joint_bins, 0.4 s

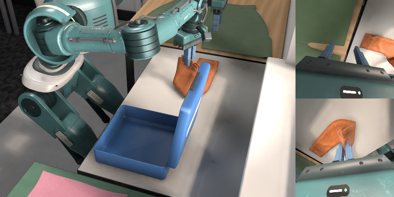R joints 104 16 -97 97 103 -86 112, 417 -6 109, 0 -1 -100, -54 -84 1, 6. L joints 99 56 -92 99 96 -95 41, 469 283 113, 0 0 -100, -4 -100 0, 61. Torso joints 250. Base. Camera 601 -1065 785, -24 75 -62, 96 29 -1

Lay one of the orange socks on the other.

109 91 117 79 116 140 80 17 128 128 128 128 128 128 128 140 128 128 128 128
